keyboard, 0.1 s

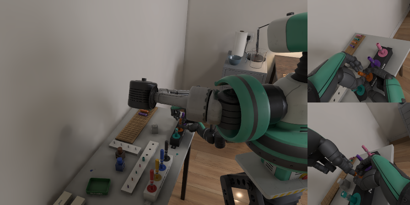R 143 767 988, -95 21 22, 23 -1 97, 7, tips 16 35 124, 23 58 124, 8 57 124, -11 43 56, -22 42 51. L 140 729 989, 1 100 0, 66 -1 -75, 19, tips 15 -30 124, 24 -64 125, 6 -64 125, -10 -40 66, -21 -39 59. Base. Camera 840, 0 54 84, 100 0 0

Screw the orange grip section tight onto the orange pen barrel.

R> x7 L> q12
